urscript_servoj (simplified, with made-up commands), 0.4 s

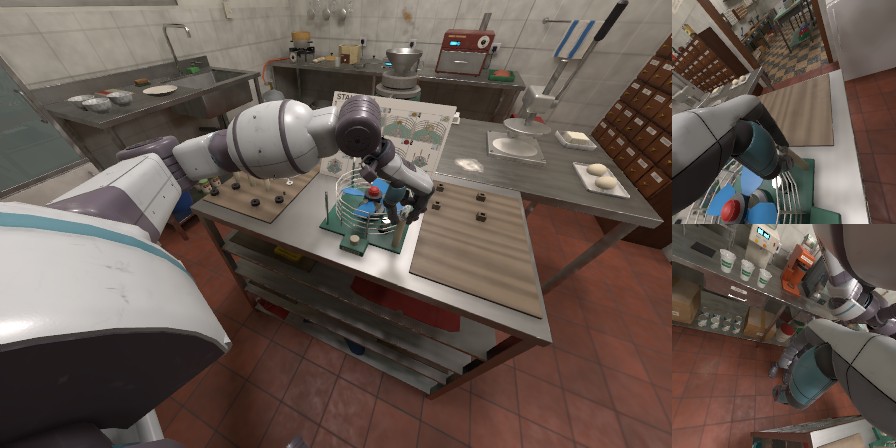R joints 166 53 -135 89 -46 115 33, 620 -439 284, 0 0 -100, -100 9 0, 36, tips 21 30 153, 30 86 155, 6 86 155. L joints 82 68 -45 129 73 -66 14, 618 226 118, 3 -1 -100, -76 65 -3, 4, tips 21 -40 153, 24 -73 155, 9 -56 79. Torso joints 364. Base. Head 45 45. Camera 215 58 497, 50 50 -70, 71 -71 0
right: servoj([2.9013, 0.9318, -2.3615, 1.5590, -0.8034, 2.0147, 0.5689])
right: rq_move(179)
right: set_thumb([0.021, 0.030, 0.153])
right: set_index([0.030, 0.086, 0.155])
right: set_middle([0.006, 0.086, 0.155])
left: servoj([1.4239, 1.1876, -0.7827, 2.2435, 1.2802, -1.1578, 0.2522])
left: rq_move(247)
left: set_thumb([0.021, -0.040, 0.153])
left: set_index([0.024, -0.073, 0.155])
left: set_middle([0.009, -0.056, 0.079])
set_torso([0.364])
set_base([0.000, 0.000, 0.0000])
set_head([0.7835, 0.7799])

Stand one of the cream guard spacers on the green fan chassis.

left: servoj([1.4204, 1.1881, -0.7837, 2.2433, 1.2773, -1.1546, 0.2517])
left: rq_move(244)
left: set_thumb([0.021, -0.039, 0.153])
left: set_index([0.024, -0.073, 0.156])
left: set_middle([0.009, -0.055, 0.080])
set_head([0.7814, 0.7799])
